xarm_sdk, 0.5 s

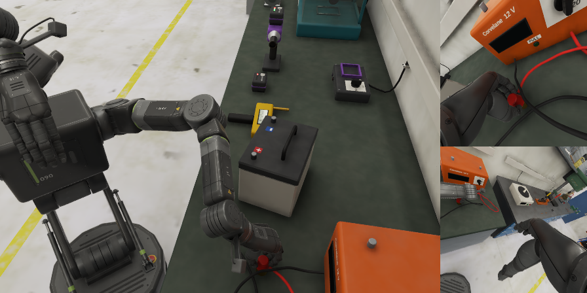R 369 27 1303, 0 0 -100, 100 0 0, 96, tips 15 -12 123, 21 106 124, 4 106 125, -13 107 122, -28 104 102. L 641 364 925, 0 0 -100, -37 -93 0, 24, tips 16 -27 124, 21 -67 125, 4 -66 126, -12 -61 122, -27 -62 109. Camera 960 50 1731, -63 38 -68, 53 85 -1
right.set_servo_cartesian([369.3, 26.5, 1302.7, -179.9, 0.0, 90.0])
right.set_gripper_position(850)
right.move_thumb(14.9, -12.0, 123.1)
right.move_index(21.1, 105.6, 124.2)
right.move_middle(3.9, 106.3, 125.3)
right.move_ring(-12.6, 106.7, 121.6)
right.move_little(-28.2, 104.4, 102.2)
left.set_servo_cartesian([640.6, 364.1, 924.6, 179.9, 0.0, -21.8])
left.set_gripper_position(211)
left.move_thumb(15.6, -27.5, 124.1)
left.move_index(21.4, -66.7, 125.3)
left.move_middle(3.8, -65.8, 126.0)
left.move_ring(-12.4, -60.8, 121.7)
left.move_little(-27.1, -62.5, 109.3)

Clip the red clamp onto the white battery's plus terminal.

right.set_servo_cartesian([368.5, 26.8, 1303.0, -179.9, 0.0, 90.0])
left.set_servo_cartesian([567.5, 377.1, 960.6, 179.8, -0.5, -27.3])
left.set_gripper_position(76)
left.move_thumb(16.7, -47.9, 118.0)
left.move_index(20.6, -55.0, 122.6)
left.move_middle(4.5, -56.7, 123.0)
left.move_ring(-12.4, -58.8, 121.7)
left.move_little(-27.2, -61.5, 109.3)
